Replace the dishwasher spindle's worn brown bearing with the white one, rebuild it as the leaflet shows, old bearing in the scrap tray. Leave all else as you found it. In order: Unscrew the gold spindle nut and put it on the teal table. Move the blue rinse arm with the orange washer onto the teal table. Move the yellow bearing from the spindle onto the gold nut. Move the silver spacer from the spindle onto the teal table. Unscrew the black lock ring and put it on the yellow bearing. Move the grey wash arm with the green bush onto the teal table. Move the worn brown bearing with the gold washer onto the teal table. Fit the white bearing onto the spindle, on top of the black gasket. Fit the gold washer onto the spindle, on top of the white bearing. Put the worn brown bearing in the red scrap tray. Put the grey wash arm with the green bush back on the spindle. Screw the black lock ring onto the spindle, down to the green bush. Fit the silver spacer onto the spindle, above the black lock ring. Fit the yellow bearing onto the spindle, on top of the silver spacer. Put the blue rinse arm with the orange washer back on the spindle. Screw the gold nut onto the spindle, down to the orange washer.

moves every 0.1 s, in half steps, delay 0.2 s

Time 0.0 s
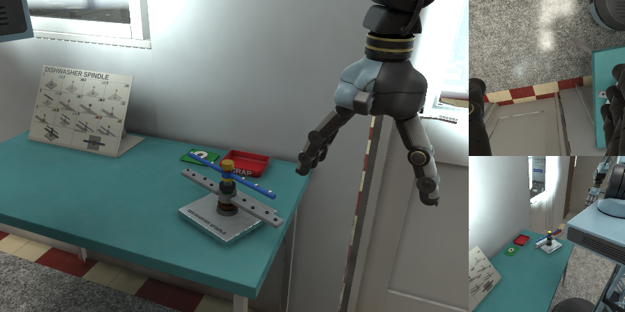C527 R551574382500600500418500558152t500408676i530590678m500590678r470590678e475418379

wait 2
R500498500
hold
Re496502500
Re493506501
hold
R499498502e493506501
Re491508501
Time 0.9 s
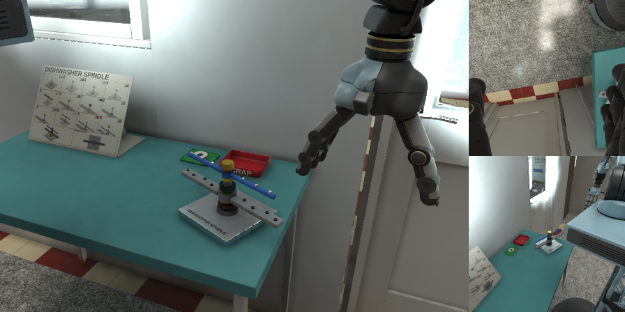C527 R551574381500600500418500558152t500408676i530590678m500590678r470590678e474418379

Re489512500
Re488510502
Re488510502
Re487512501
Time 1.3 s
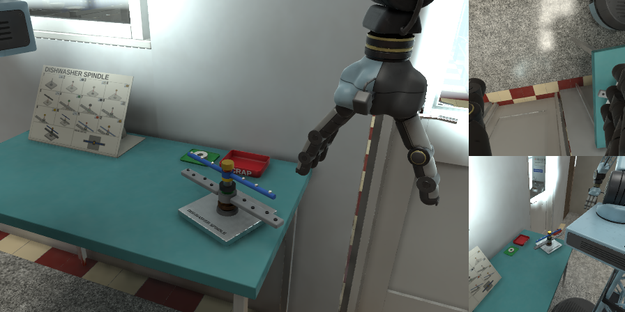C527 R551574382500600500418500558152t500408676i530590678m500590678r470590678e472420379

Re487514501
Re484516502
Re484516502
Re484518502
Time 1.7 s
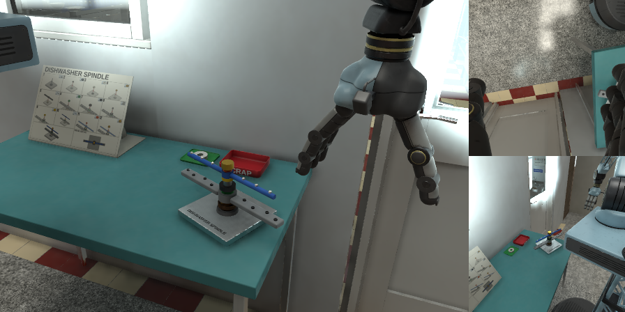C527 R551574382500600500418500558152t500408676i530590678m500590678r470590678e470422379

R500498500e482518501
R500498500e481520503
Re481522503
Re481522503
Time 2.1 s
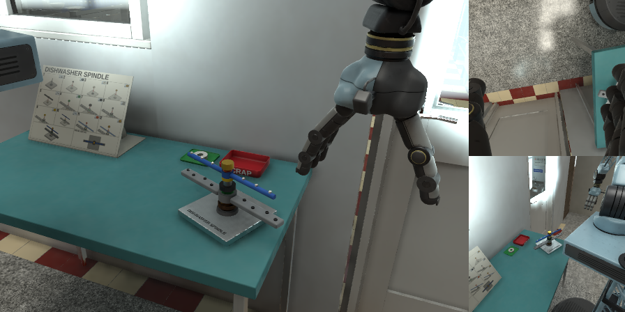C527 R551573382500600500418500558152t500408676i530590678m500590678r470590678e466425380

Re481522503
Re481524503
Re481524505
Re481526503
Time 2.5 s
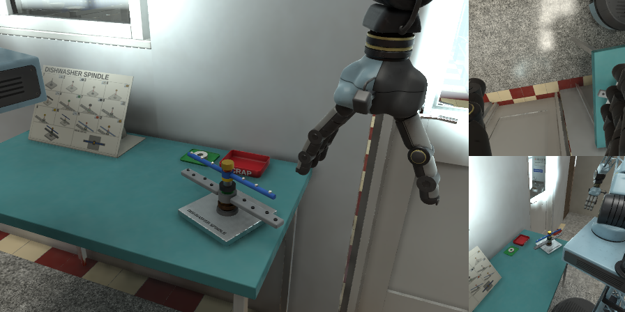C527 R551573382500600500418500558152t500408676i530590678m500590678r470590678e462430380

Re481526503
Re481526503
Re482526506
R500500500e482526506
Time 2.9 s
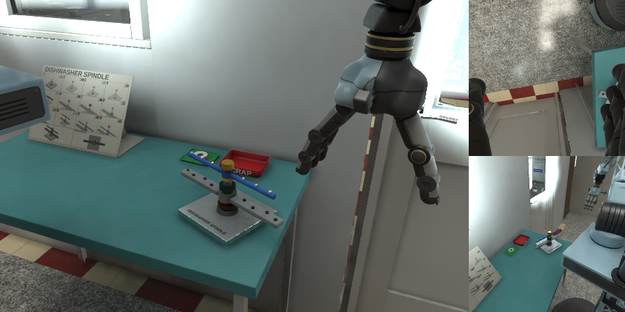C527 R551573382500600500418500558152t500408676i530590678m500590678r470590678e458435381

Re483528504
Re483528504
Re483528504
Re482528506
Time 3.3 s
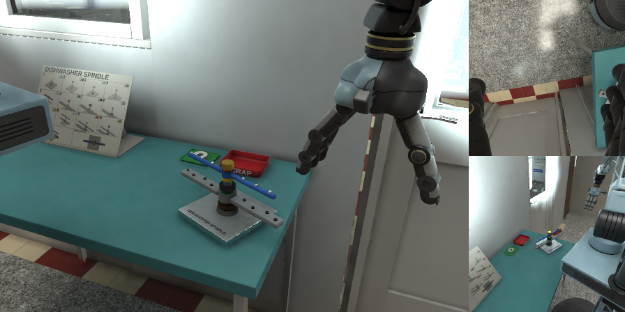C527 R551573382500600500418500558152t500408676i530590678m500590678r470590678e455440382

Re485530504
Re485530504
Re485530504
Re485532504
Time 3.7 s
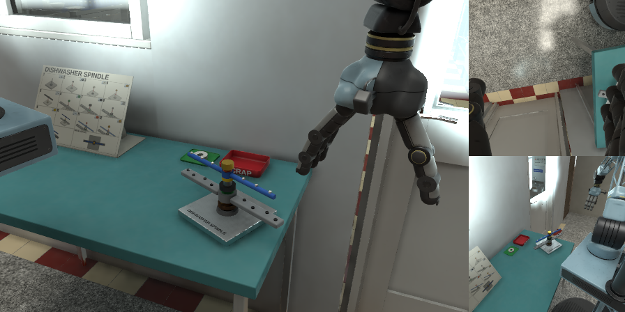C527 R551573382500600500418500558152t500408676i530590678m500590678r470590678e451446383

Re485532504
Re485532504
Re487532505
Re487532505
